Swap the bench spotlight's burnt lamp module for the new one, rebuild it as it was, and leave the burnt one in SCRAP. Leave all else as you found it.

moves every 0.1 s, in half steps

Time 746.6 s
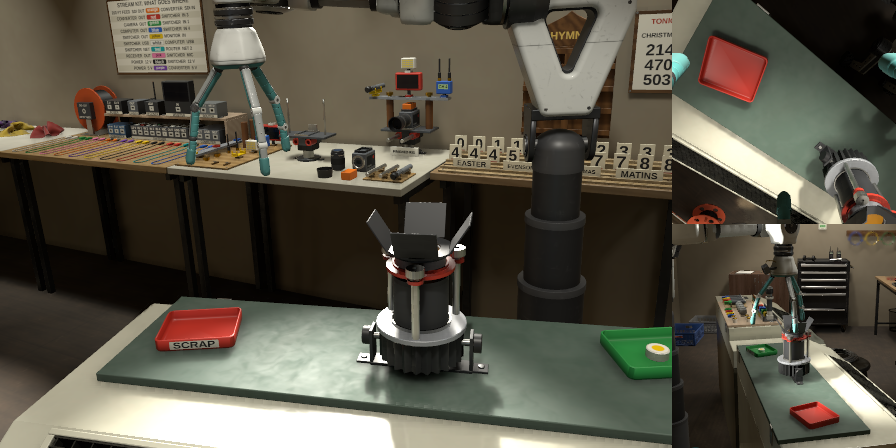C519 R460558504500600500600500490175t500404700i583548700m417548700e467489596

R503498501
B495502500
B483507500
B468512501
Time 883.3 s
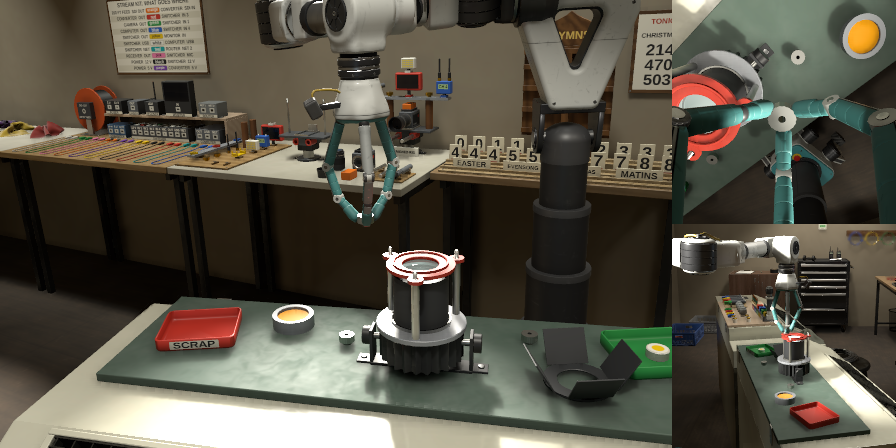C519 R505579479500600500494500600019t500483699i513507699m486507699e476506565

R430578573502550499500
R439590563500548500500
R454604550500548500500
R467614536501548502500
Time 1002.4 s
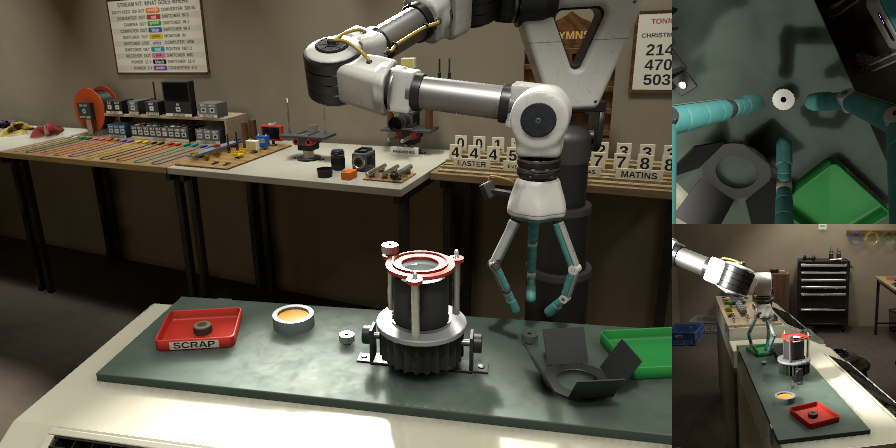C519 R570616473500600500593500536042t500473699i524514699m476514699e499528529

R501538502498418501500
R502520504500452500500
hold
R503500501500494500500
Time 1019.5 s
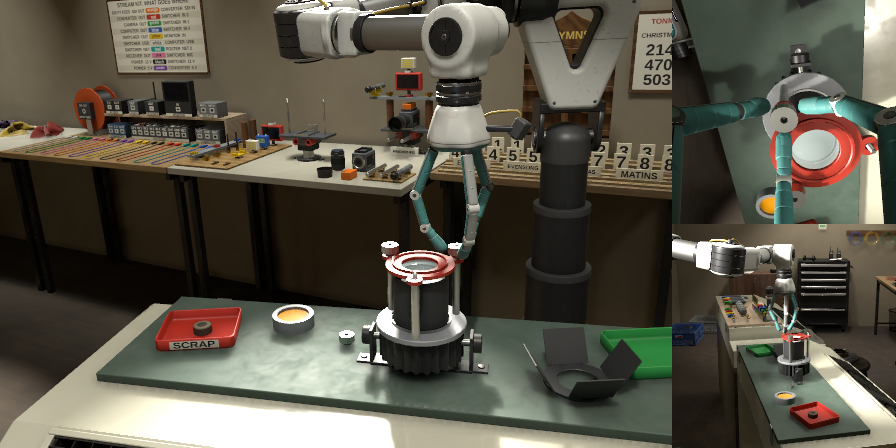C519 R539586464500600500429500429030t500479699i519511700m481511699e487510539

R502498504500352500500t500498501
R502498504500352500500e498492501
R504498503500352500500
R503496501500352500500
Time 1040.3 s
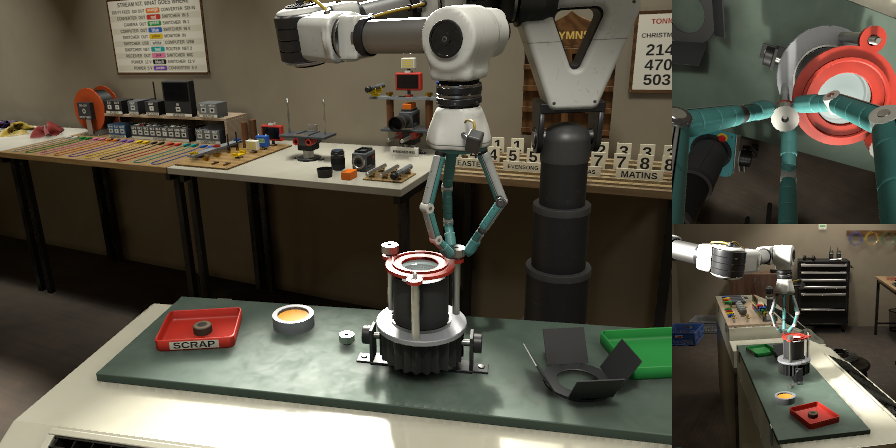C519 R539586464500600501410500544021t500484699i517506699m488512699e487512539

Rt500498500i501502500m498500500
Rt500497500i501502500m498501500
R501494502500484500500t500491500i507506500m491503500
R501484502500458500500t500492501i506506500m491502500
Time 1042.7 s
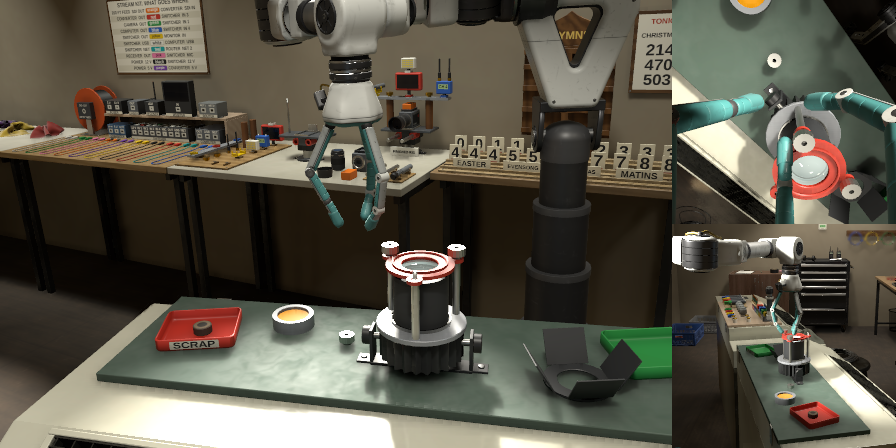C519 R504578476501600500600499509042t500473699i524513700m477514699e476504564

R461544517498360501500e493500524
R471552514498360501500
R482556508498370501500
R493560504498384501500
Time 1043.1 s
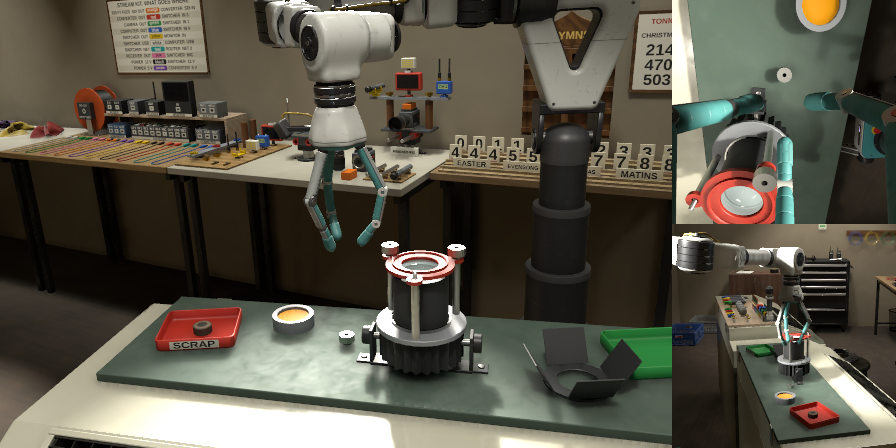C519 R498586478501600500565500576042t500473699i524513700m477514699e475505567

R499578503500412500500
R502602504500448500500
R504624503
R502636504
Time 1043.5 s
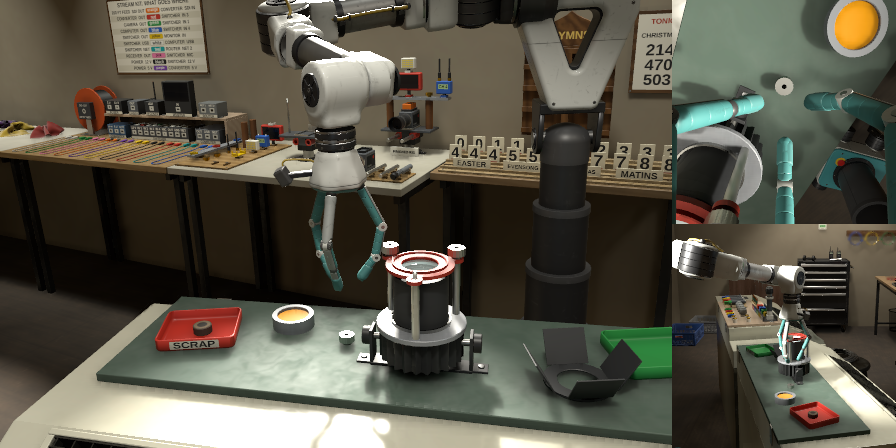C519 R498605478501600501531499595042t500473699i524513700m477514699e476509565

R502622504498498501500
R502598504
R503562501
R504532503
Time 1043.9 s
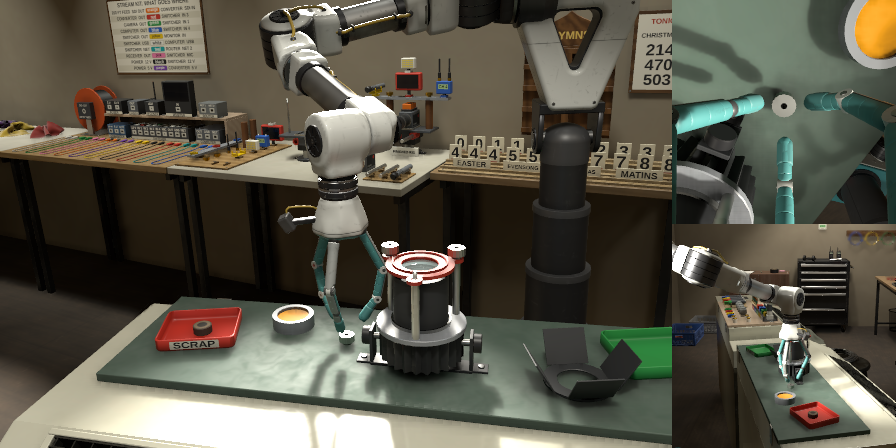C519 R498621478501600500530500595042t500473699i524513700m477514699e477515562

hold
hold
hold
R501510502
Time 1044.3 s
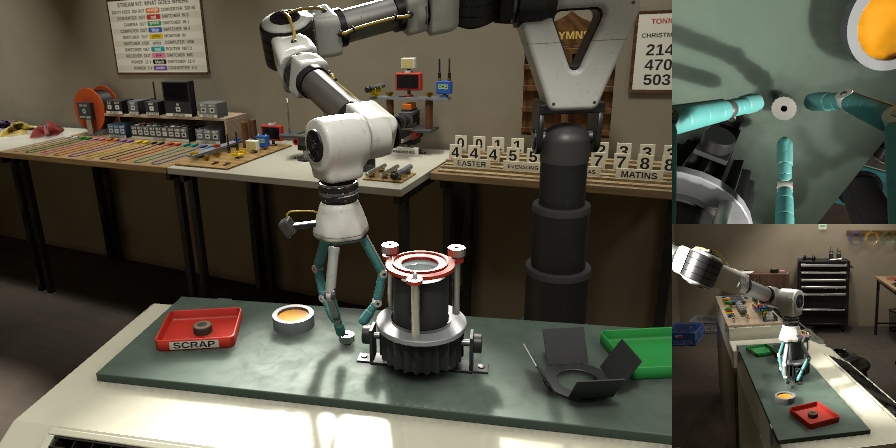C519 R498622478500600500530500595042t500473699i524513700m477514699e478515562

R501524502e504504491
R501532502
R503528501
R503518501
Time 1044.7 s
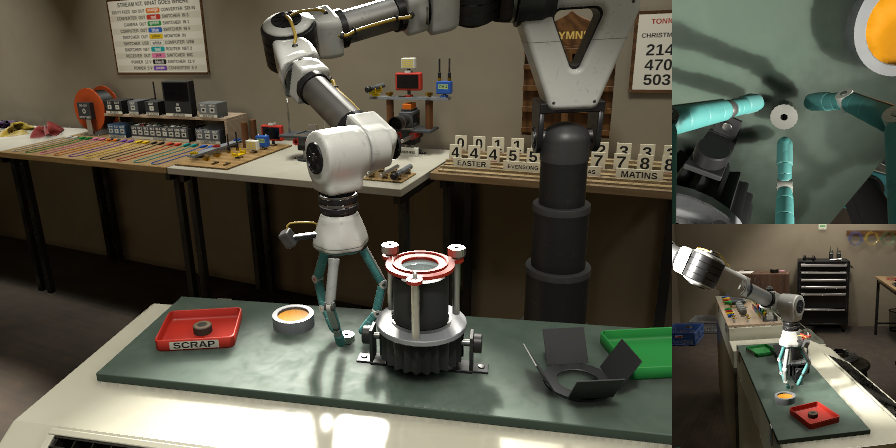C519 R497627478500600500530500595042t500473699i524513700m477514699e478516561

hold
hold
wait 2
Rt500505500i495497500m504497500
Rt500511500i490495500m509494500
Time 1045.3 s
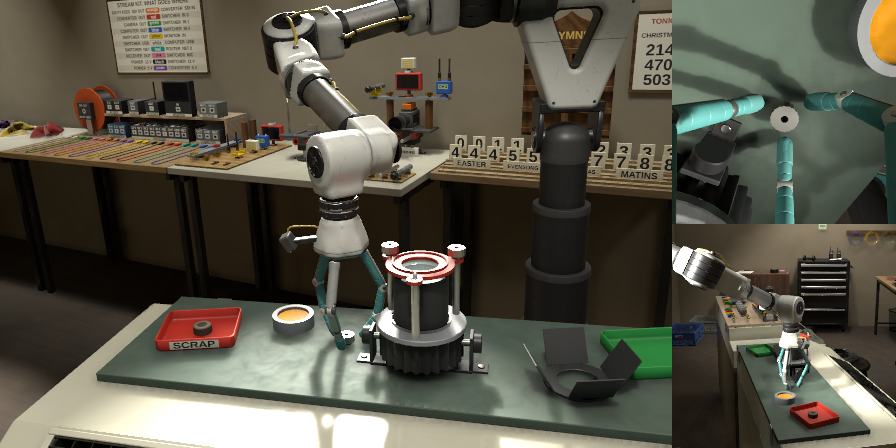C519 R498628478500600500530500595040t500474699i523513700m477514699e478517560

Rt500512500i489494500m510494500
Rt500502499i497498499m502498499
Rt500506498i492495497m507495498
R502494504t500511496i486492494m514492495
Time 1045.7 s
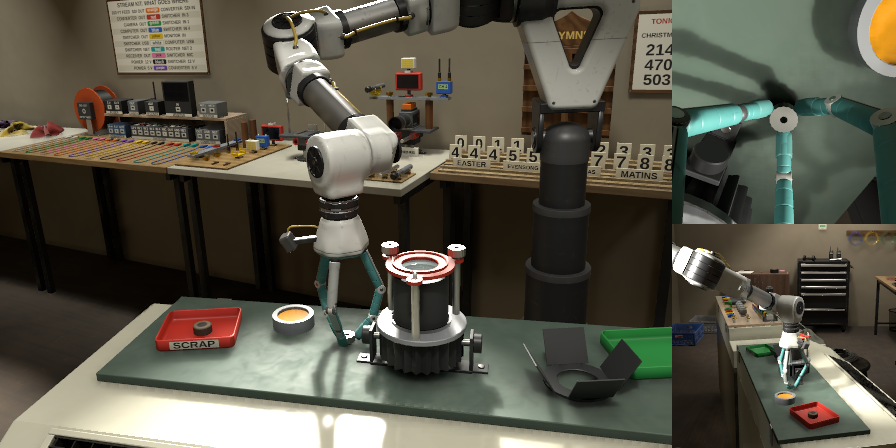C519 R497628478500600500530500595022t500482699i515508699m484509699e478517560

R502486504t500514496i483490494m517490494
R504470503i484491494
R503440501t500507498i489495497m511493496
R503410501i490495497
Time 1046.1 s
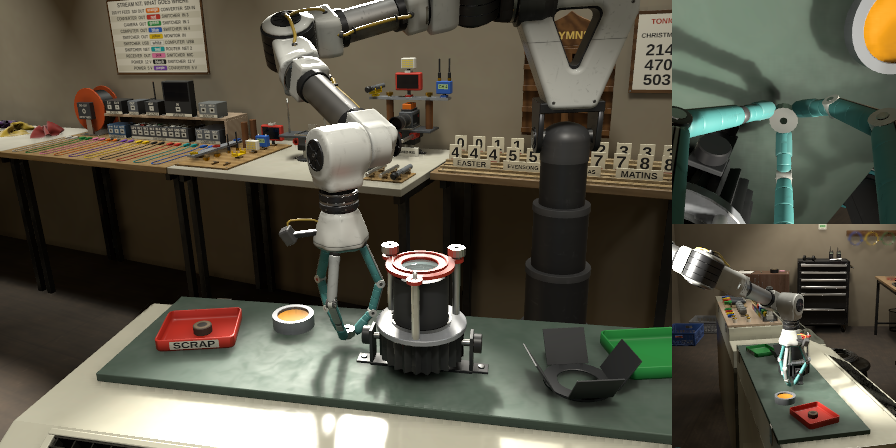C519 R498624478500600500530500595019t500485698i513507699m485508699e478515562

R501382502
R503368501
R504362503
R505362502501498502500
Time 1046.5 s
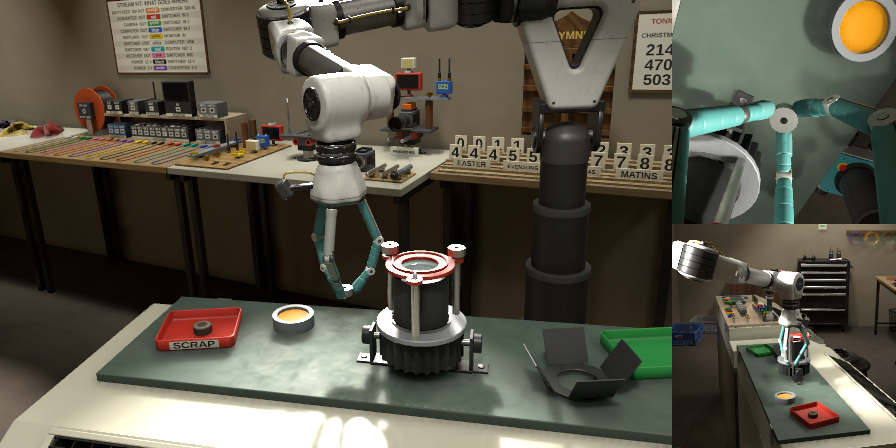C519 R497604478500600499530500595019t500485698i513507699m485508699e476509566

R508370493501490502500t500509497i487494495m513492495
R516384484500478500500t500510497i485493494m515491494e500472488
R533408464502466499500t500511497i484492494m517490494
R547428444502458499500
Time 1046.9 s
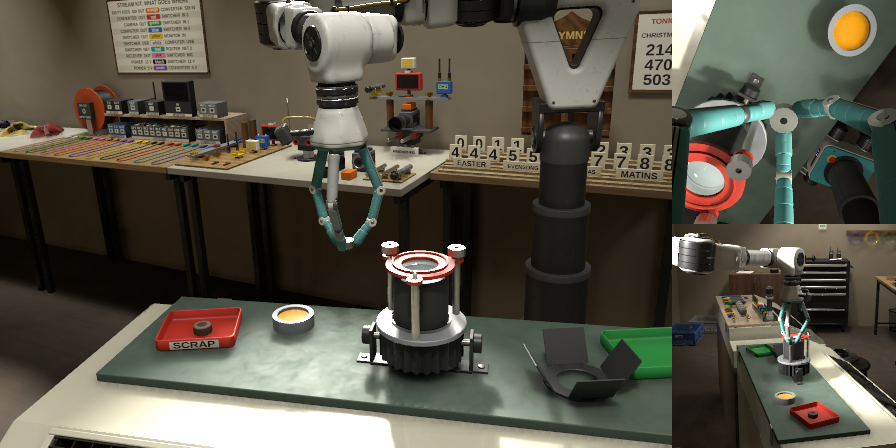C519 R499587477500600499524501597019t500485698i513508699m485508699e476505565

R559450429502454499500t500509497i487493495m514492494
R566466421500452500500t500507498i490495497m512494496
R569482419500452500500
R569490419498454501500i489495496
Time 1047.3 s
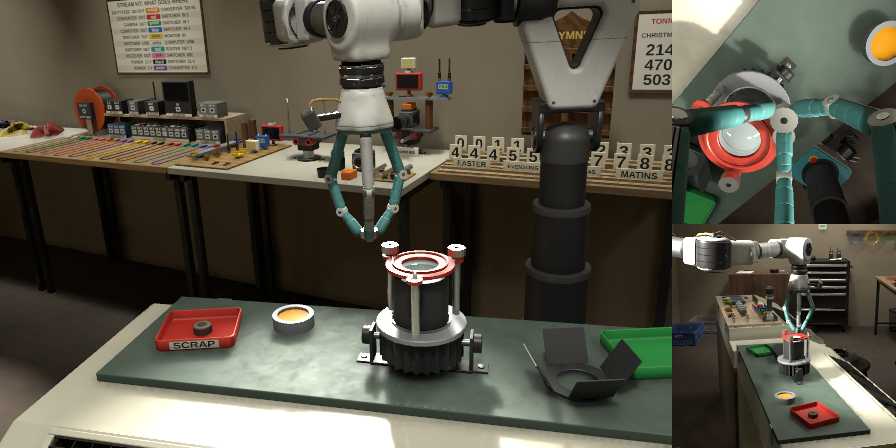C519 R509579463501600500494500600019t500485698i513508699m486509699e480505551

R569496419498458501500
R565502423498464501500e547504415
R554508436498476501500
R540512453
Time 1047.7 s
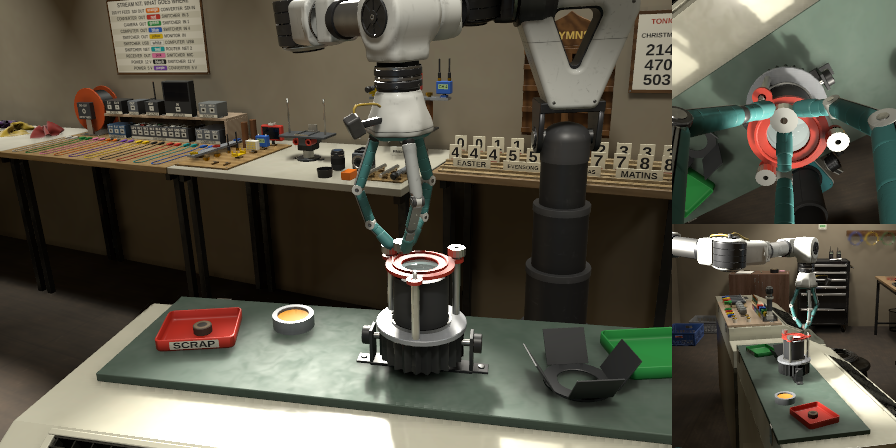C519 R518579452500600500475500597019t500485698i513508699m486509699e488506537

R524510473
hold
hold
hold
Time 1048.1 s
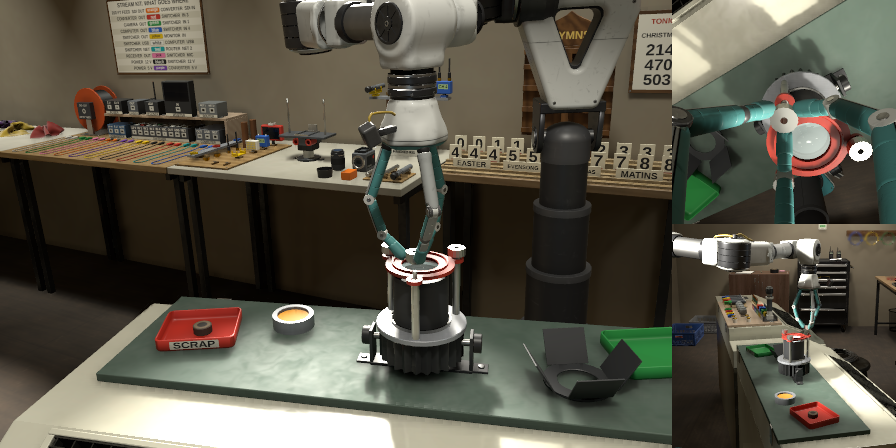C519 R522581446500600500472500596019t500485698i513508699m486509699e490507533

hold
R502510504
R501520502
R501526502
R501522502500508500500
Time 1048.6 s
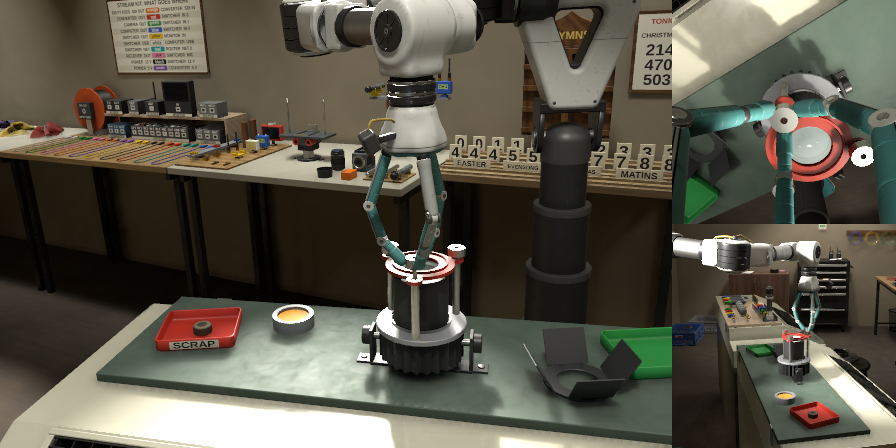C519 R522583446500600500472500596019t500485698i513508699m486509699e490508533

R504514503500544500500i488496496m512492495
R504506503500588500500
R504500503500624500500e499504503
R503498505500638500500
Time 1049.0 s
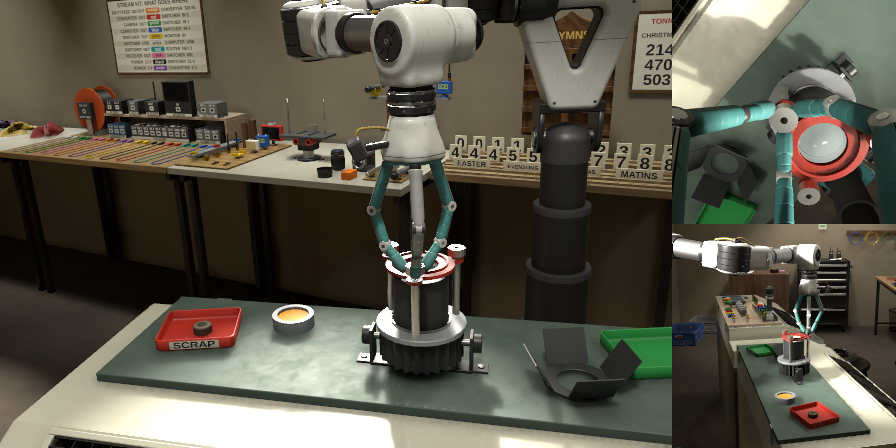C519 R522586446500600500500500600019t500485699i513508699m486509699e490509533

R505498504500642500500
R505498504500644500500
R505498504500644500500e500502500
R504498503500644500500
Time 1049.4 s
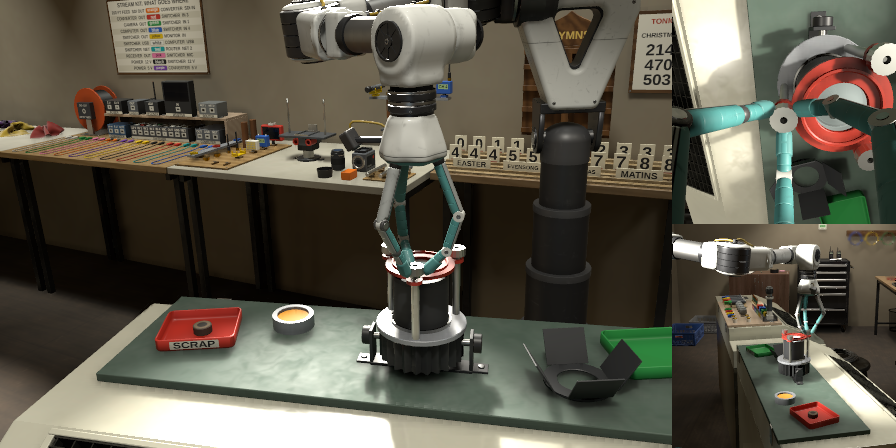C519 R522586447500600499579500562019t500484699i513508699m486508699e490510534

R505496502502644499500
R505498502502644499500
R505498502500646500500
R503498501500644500500e502506499
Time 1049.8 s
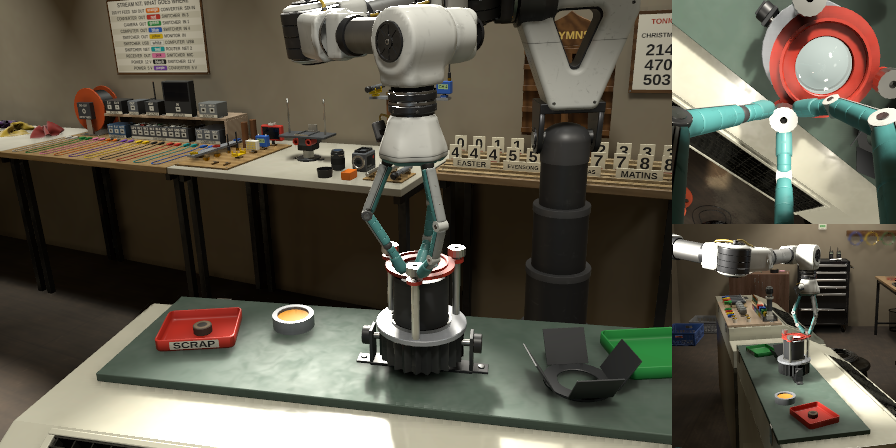C519 R522586447500600500599500485019t500484699i513507699m486508699e491511533

R503498501500644500500t500509497i485495495m514492495
R503498501500644500500t500511497i483494494m516491494
R503498501500646500500t500507498i488497496m511493496
R503496501500646500500e500504500
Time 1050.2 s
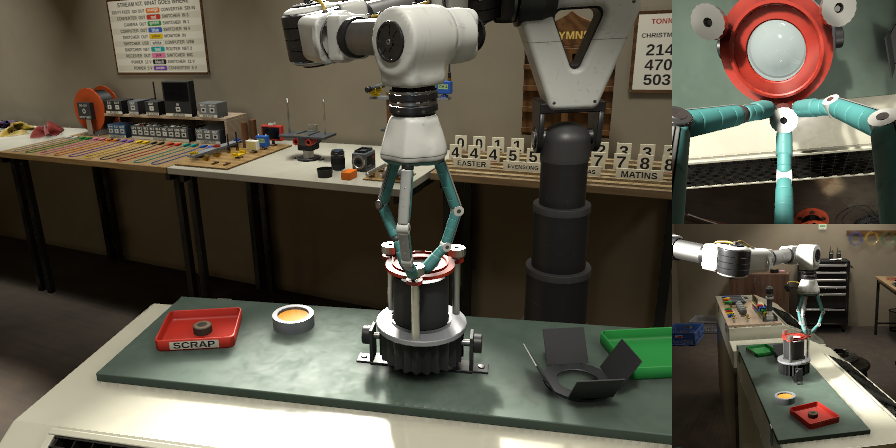C519 R522586447500600500557500418019t500485699i513507699m486508699e491512533

R501496502500644500500i487497496m512492496
R501496502500644500500t500509498i485496495m514491495
R501498502500644500500t500507498i488497496m511493496
R501498502500644500500e499504503
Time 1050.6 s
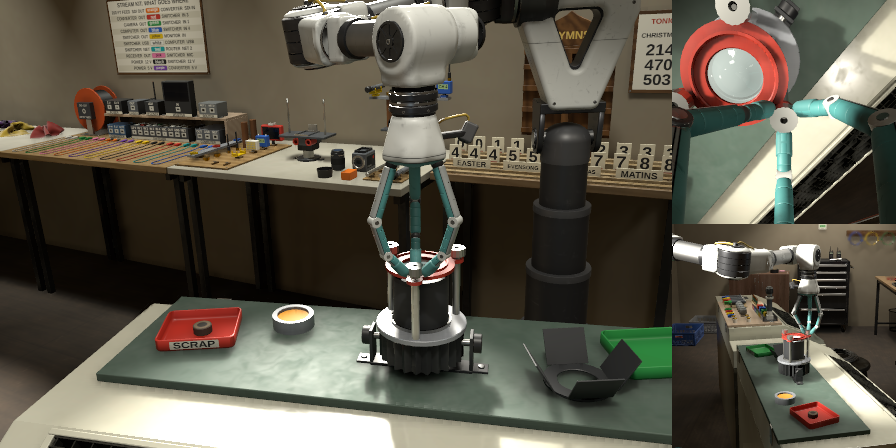C519 R522586447500600500489500401019t500485699i513508699m486508699e491513533

R502498504500644500500
R502498504500644500500
R502498504500646500500
R502498504500646500500
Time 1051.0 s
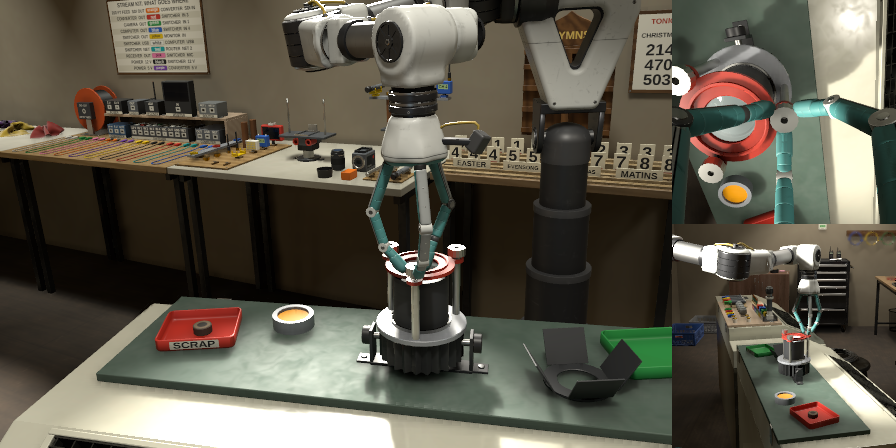C519 R522586446500600500414500448019t500485699i514508699m486509699e491514533

R502498504500644500500t500508498i485495495m513491495e501510502
R502498504500644500500t500509497i483494494m515490494
R502498504501644502500t500511496i482494493m516489493
R502498504501638502500e502504499
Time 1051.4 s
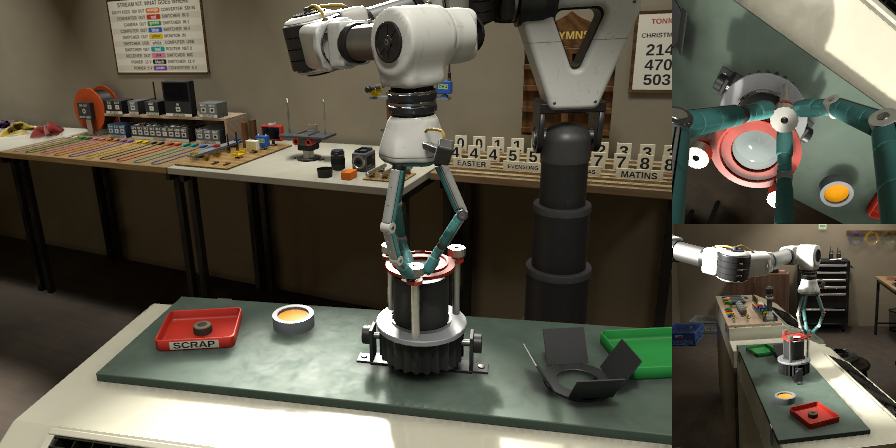C519 R522586446501600500404501527019t500485698i514508699m486509699e491516534

R503496505501600502500
R503496505t500510497
R503496505500520500500
hold
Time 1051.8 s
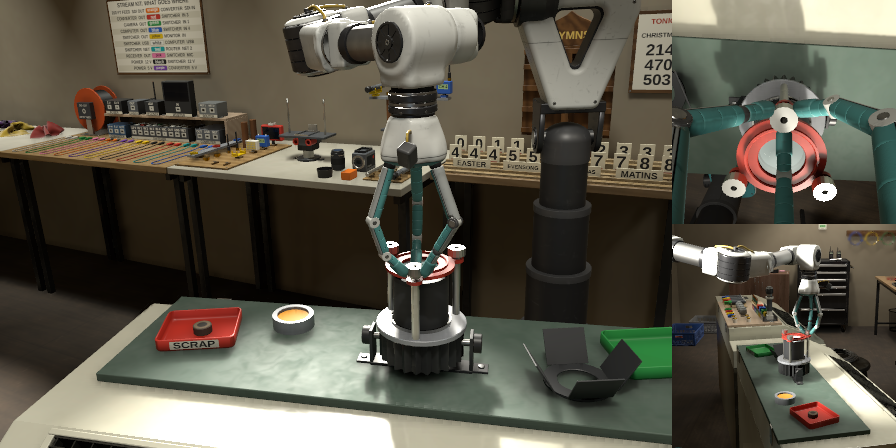C519 R522586446500600500425500566018t500485698i513508699m486508699e492516533

hold
hold
R503496505500496500500t500505498i491497497m508495497
R505496504500488500500t500499500i500500501m500500501
R505496504500448500500i501501500m499500500
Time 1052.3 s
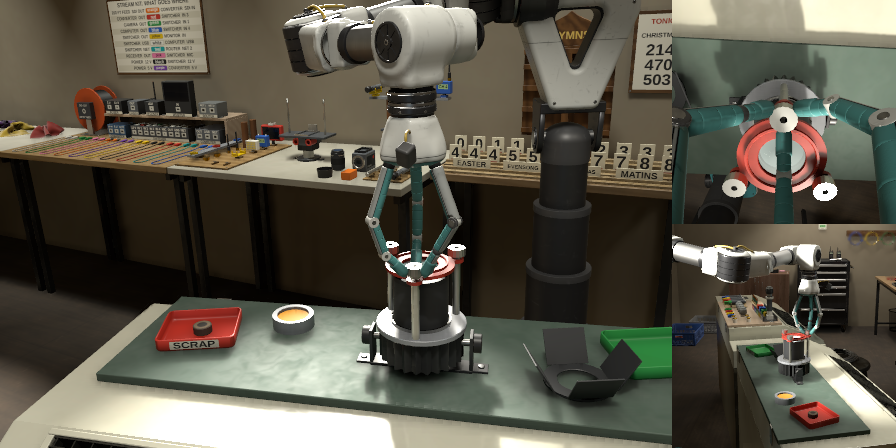C519 R522586446500600500424500565020t500483699i514508699m486508699e491516534

R505498504500406500500t500499500i501501500m499501500
R504498503500372500500t500499500i501501499m498501499
R503498501500358500500t500498500i502501500m497502500e501494497
R503496501500354500500
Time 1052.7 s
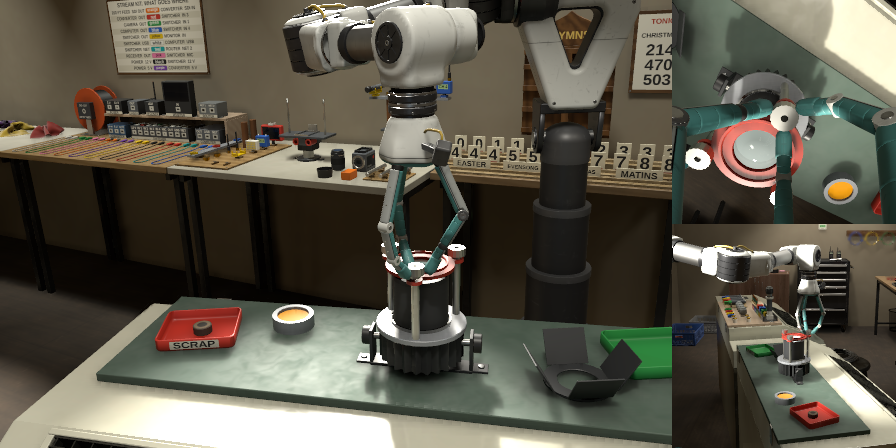C519 R522586447500600500401500510025t500481699i516510699m483509699e491515533

R504496503500352500500t500498500i502501500
R504496503500352500500t500498500i502501500m499501500e498492501
R502498504500352500500t500498500i502501500m499501500
R501496502500352500500
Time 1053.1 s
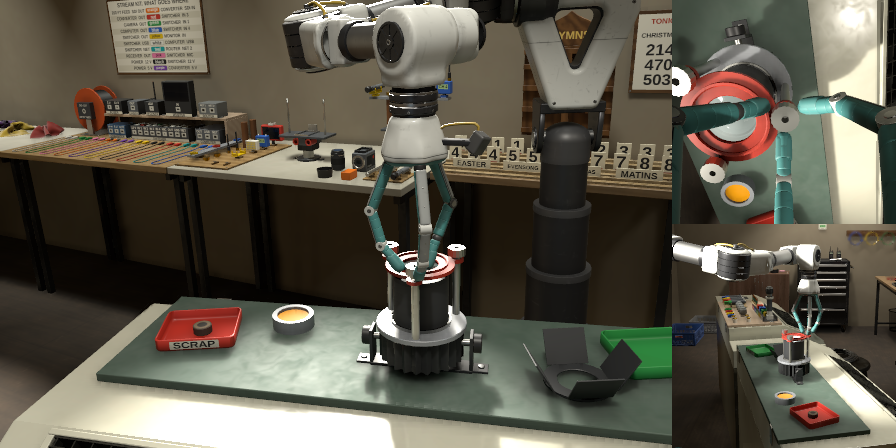C519 R522586447500600501426500433030t500479699i519511699m482511699e491514533

R503496501499352498500t500499501m499501501e499490498
R504496503500352500500t500499501
R502496504500352500500i501500500
R502498504500352500500
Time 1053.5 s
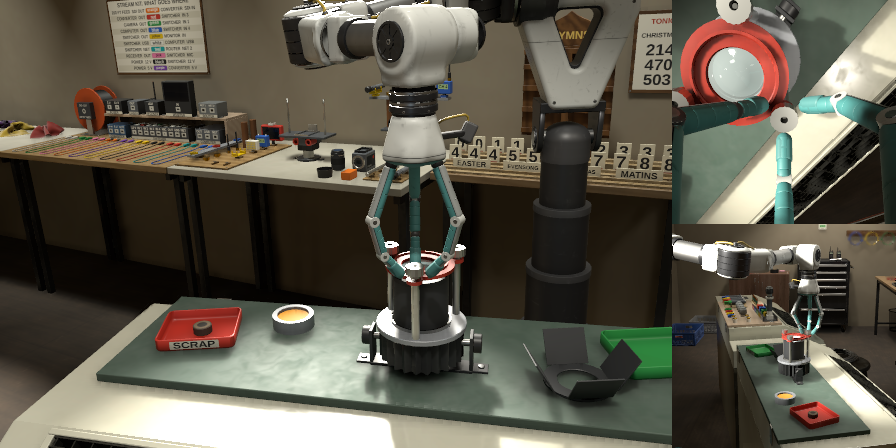C519 R522586447500600500500500400032t500477700i519511699m480512700e491512533

R501498502500352500500e498494501
R503498501500352500500
R503496501500352500500
R504496503500352500500
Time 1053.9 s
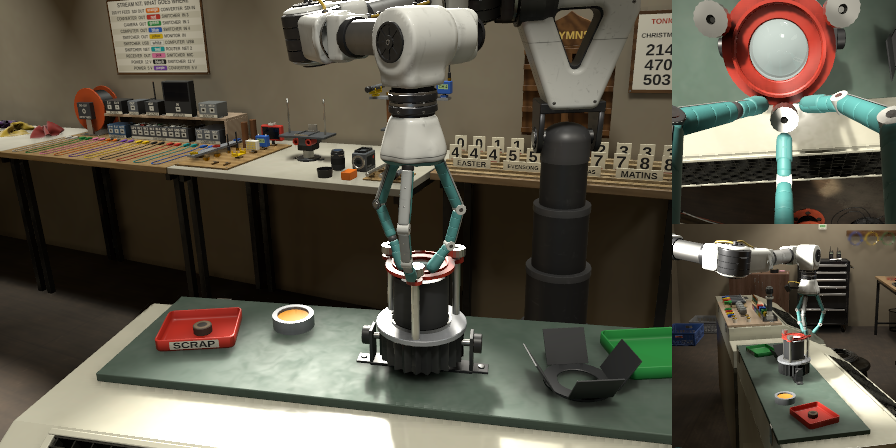C519 R522586447500600500574500433033t500477700i520511699m480512700e491511533

R504496503500352500500e498492501
R504498503500352500500
R503496501500352500500
R502496504500352500500
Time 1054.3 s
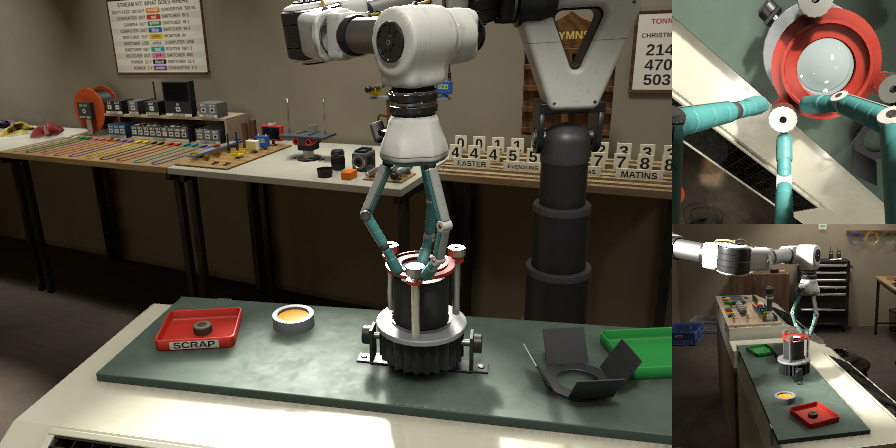C519 R522586447500600500599500511033t500477700i520511699m480512700e491510533

R501496502500352500500e497492504
R502496504500352500500
R504496503500352500500
R504498503500352500500
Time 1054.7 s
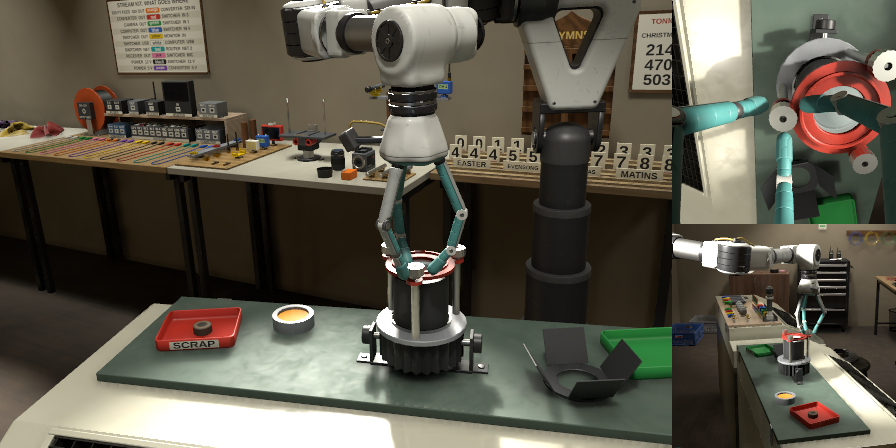C519 R522586447500600500567500574033t500477700i520511699m480512700e491509533

R503498501500360500500
R501498502500398500500e500498500
hold
hold
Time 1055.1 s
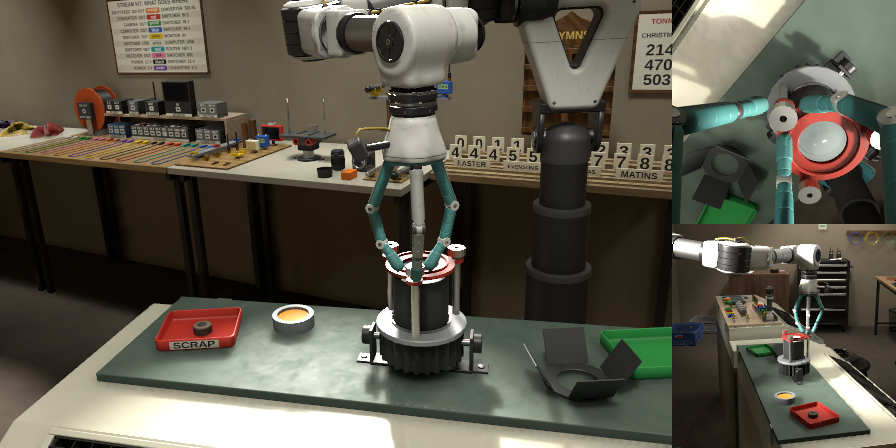C519 R522586447500600501499499600033t500477700i520511699m480512700e491509533

R504496503
hold
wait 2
Rt500503500i498499501m503498500
Rt500506500i496498501m505497500
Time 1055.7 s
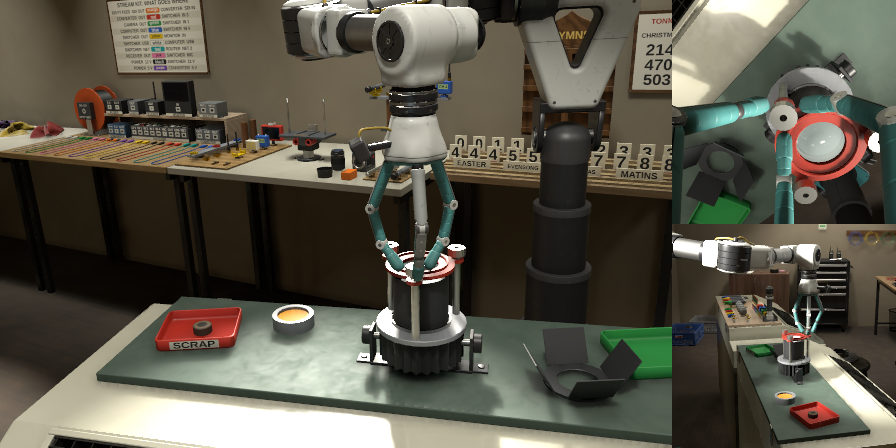C519 R522586447500600500497500600030t500479700i519511700m482511700e491509533

R503498501499506498500i496498500
R503498501500518500500t500506500i494497500m505497500
R502498504500556500500t500503499i496498499m503498499
R502498504500596500500t500507498i491495497m508495497e500504500
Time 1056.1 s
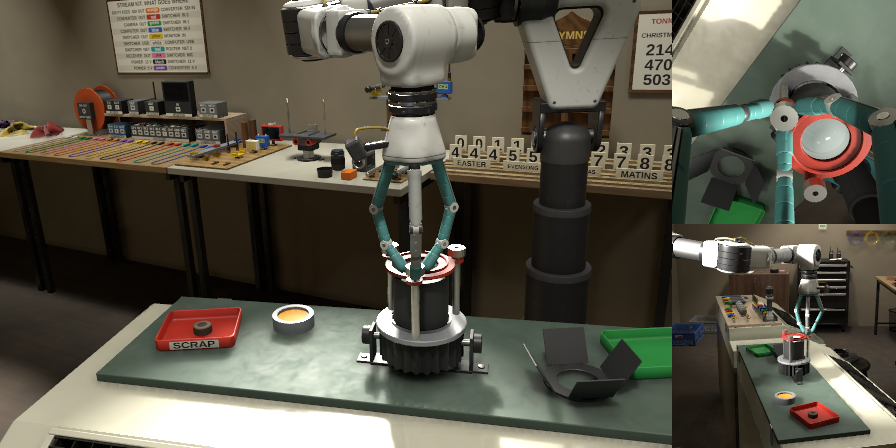C519 R522586447500600500514500599021t500483700i516508700m486509700e491509533

R502498504498628501500t500510496i487493495m512492495
R502496504498642501500i488494495m510492495
R502496504500646500500e500506500
R502496504500646500500m509492496
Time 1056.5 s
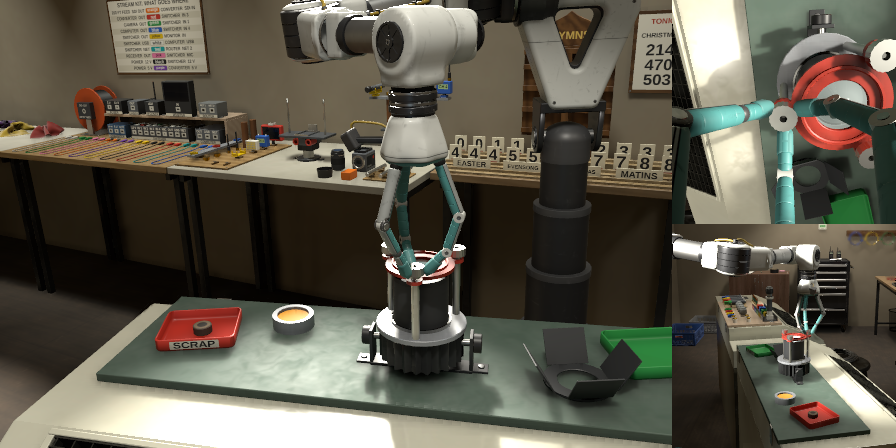C519 R522586447500600500580500560019t500484699i514508699m487509699e490510534

R504496503500646500500t500509497i490494496
R504496503500648500500e500500500
R504496503500648500500
R502496504500648500500
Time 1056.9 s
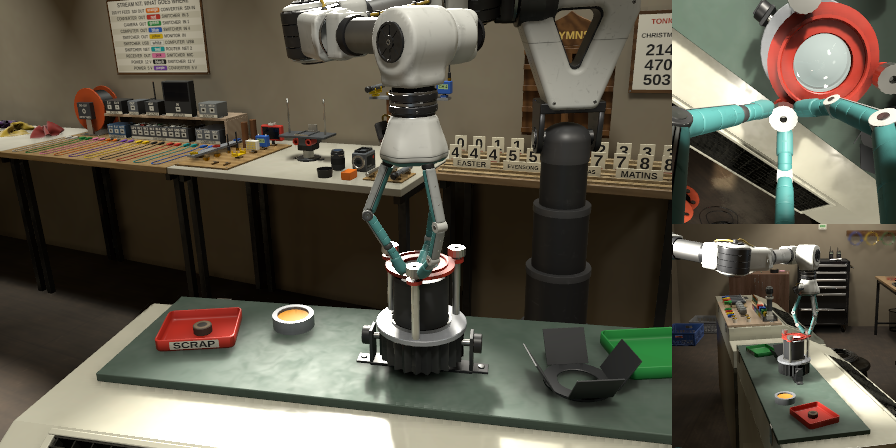C519 R522586447500600500598500481019t500484699i514508699m487508699e491510534

R502496504500646500500
R502496504500646500500
R502496504500646500500e502506499
R502496504500648500500m510490496
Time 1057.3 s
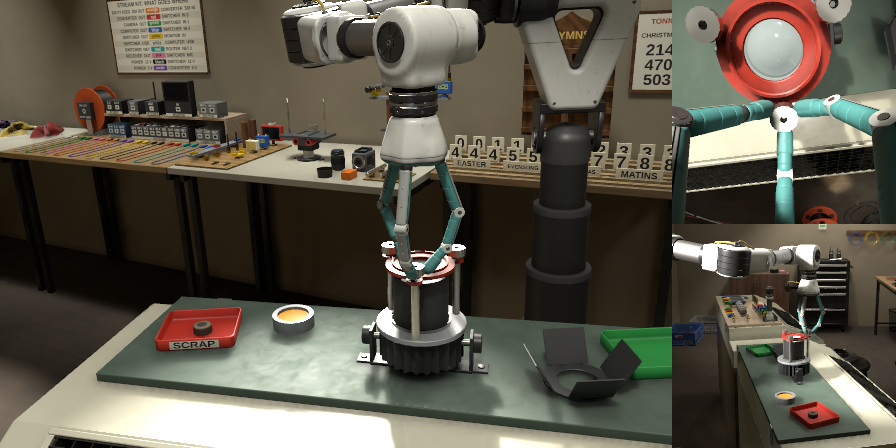C519 R522586447500600500553500415019t500484699i514509699m487509699e491512534

R504496503500648500500t500510497i488492495m512489495
R504496503500648500500t500512496i486491494m513488494
R504496503500648500500i485490494m514487494e502504499
R502496504500648500500t500510497i488492495m512489495
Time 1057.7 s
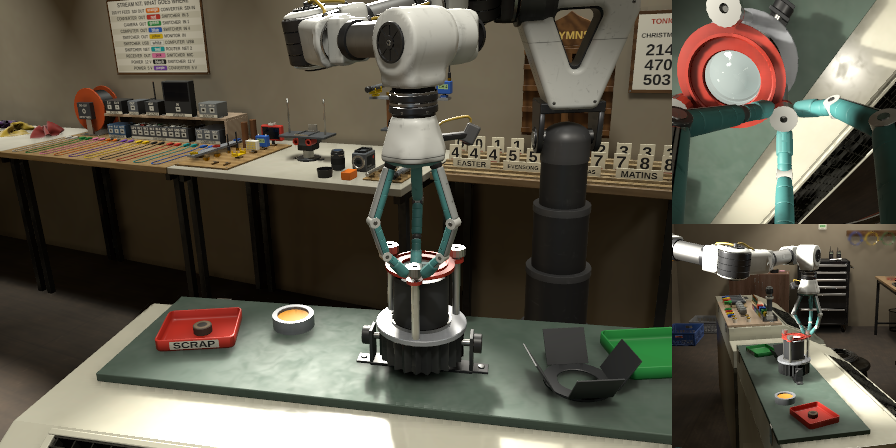C519 R522586446500600500472500404019t500484699i513508699m487508699e491513533

R502496504500646500500t500508497i491493496m509490496
R505496504500646500500
R505496504500646500500e499504503
R504496503500648500500t500510497i488493495m510489495
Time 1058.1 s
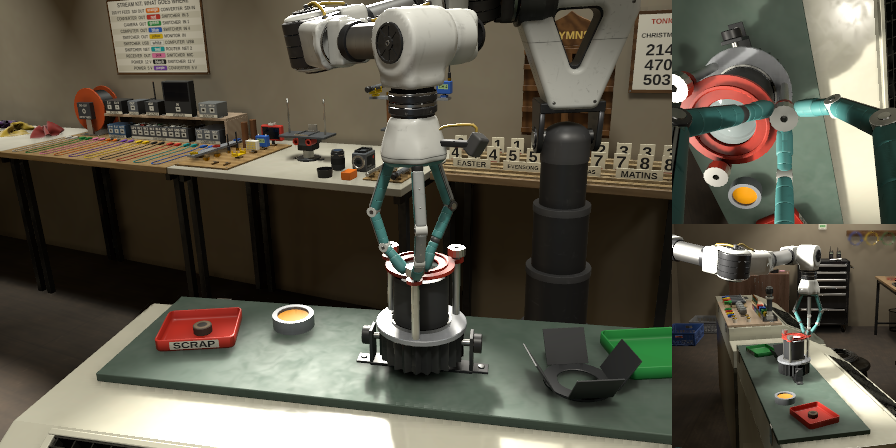C519 R522586447500600501410500456019t500484699i514508699m487508699e491514533

R504496503500648500500t500511497i486491495m512488495
R504496503500648500500t500513496i484490494m513487494
R504496503498646501500
R504496503498638501500t500511497i487492495m511488495e499506503
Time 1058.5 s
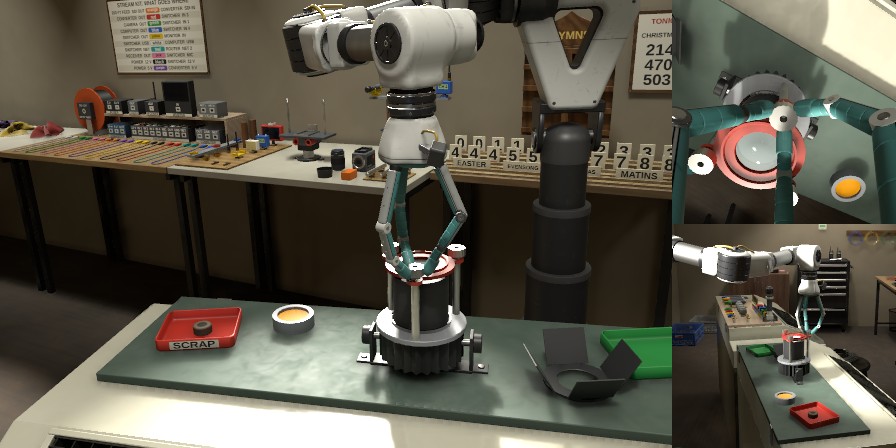C519 R522586447500600500407500536018t500484699i514508699m487508699e492515533

R504494503498600501500t500509498i491494497m508490497
R504494503500556500500t500509497i490493496m509490496
R504496503500522500500t500509497i491494496m508491496
hold
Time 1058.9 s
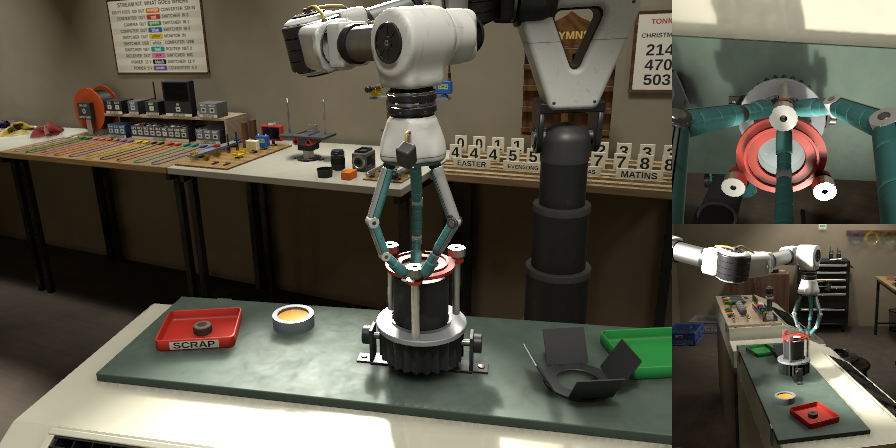C519 R522586447500600500424500565019t500484699i514508699m487508699e491516534

hold
hold
R504496503500498500500t500505499i495497499m504495499
R504496503500488500500t500501500i500500501m500500501
R504496503500450500500t500499500i501500500m499500500
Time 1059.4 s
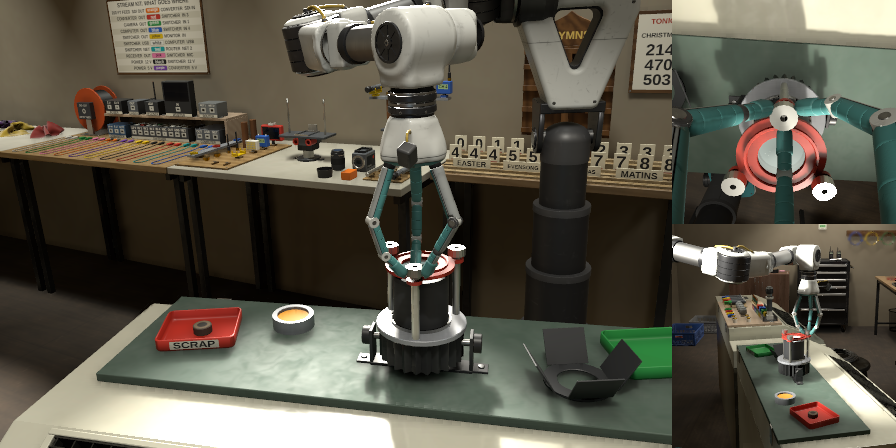C519 R522586447500600500422500563021t500483699i515509700m486509700e491516534

R503496501500406500500t500498499i501500499m499500499
R503496501500372500500t500498500i502500499m498501499
R503496501500358500500t500497500i502501500m498502500e499490498
R504496503500354500500m497502500
